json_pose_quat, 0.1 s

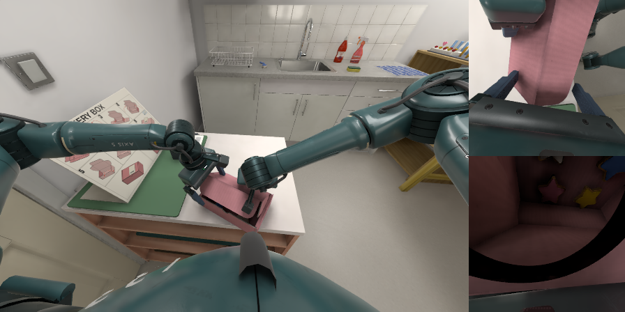R 456 -39 93, 54 -10 -83, 7 99 -7, 67. L 400 110 120, 6 -24 -97, -90 42 -16, 108. Base. Head 6 43. Camera 111 8 534, 72 7 -69, 10 -100 0
{"right": {"position": [0.456, -0.039, 0.093], "rotation": [0.285, 0.023, 0.957, -0.044], "gripper": 0.067}, "left": {"position": [0.400, 0.110, 0.120], "rotation": [0.036, 0.527, -0.841, 0.117], "gripper": 0.108}, "base": [0.000, 0.000, 0.000], "head": [0.100, 0.758]}

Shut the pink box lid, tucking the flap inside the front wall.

{"right": {"position": [0.456, -0.040, 0.091], "rotation": [0.283, 0.022, 0.958, -0.047], "gripper": 0.068}, "left": {"position": [0.400, 0.110, 0.119]}}
